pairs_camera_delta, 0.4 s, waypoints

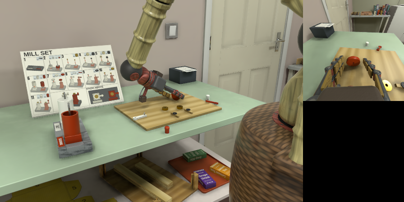R 101 -31 1141, 64 30 71, 67 24 -70, 67. Camera 1253, -2 -94 -33

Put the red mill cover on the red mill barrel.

position x=-1 y=-1 z=+1 grip=-23
